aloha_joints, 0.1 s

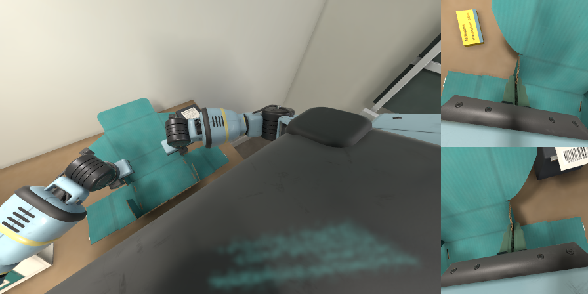R joints 74 29 -74 101 36 -84 69, 537 -119 73, 46 -2 -89, -3 -100 0, 2. L joints 74 29 -74 99 37 -81 66, 544 111 74, 46 -2 -89, -3 -100 1, 2. Torso joints 474. Base. Camera 126 -43 586, 48 -35 -80, -59 -81 0
[1.299, 0.499, -1.297, 1.736, 0.642, -1.411, 1.145, 0.02, 1.295, 0.506, -1.299, 1.756, 0.632, -1.460, 1.210, 0.02, 0.474, 0.000, 0.000, 0.000]

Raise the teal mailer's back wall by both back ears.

[1.279, 0.514, -1.313, 1.780, 0.566, -1.400, 1.184, 0.00, 1.278, 0.519, -1.314, 1.801, 0.553, -1.451, 1.250, 0.00, 0.474, 0.000, 0.000, 0.000]
